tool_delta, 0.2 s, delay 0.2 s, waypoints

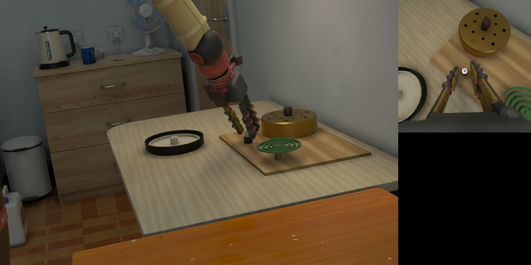R 84 365 1350, 30 84 45, 83 0 -55, 31. Camera 417, -3 26 96, 99 11 0

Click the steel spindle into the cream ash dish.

R501499500500500500469
